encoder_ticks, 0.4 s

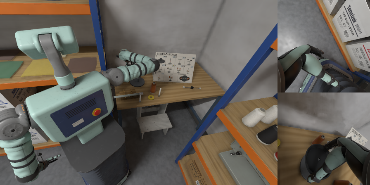R joints -30 83 27 115 78 -102 131, 319 -598 958, 7 0 -100, 16 -99 1, 81, tips 13 -16 100, 18 83 106, 3 81 105. L joints -10 17 -5 52 94 -47 30, 195 261 505, 6 -90 -43, -42 -42 81, 81, tips 13 10 103, 18 -89 104, 3 -89 105. Torso joints 265. Base. Camera -487 74 1657, 50 -51 -70, -67 -74 6
1705,2989,2351,3355,2931,889,3537,81,13,-16,100,18,83,106,3,81,105,1936,2247,1992,2641,3117,1514,2389,81,13,10,103,18,-89,104,3,-89,105,265,0,0,2048

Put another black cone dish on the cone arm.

1719,2988,2310,3354,2899,905,3549,70,12,-10,101,16,77,107,3,75,105,1936,2247,1992,2640,3117,1514,2389,81,13,10,103,18,-89,104,3,-89,105,265,0,0,2048
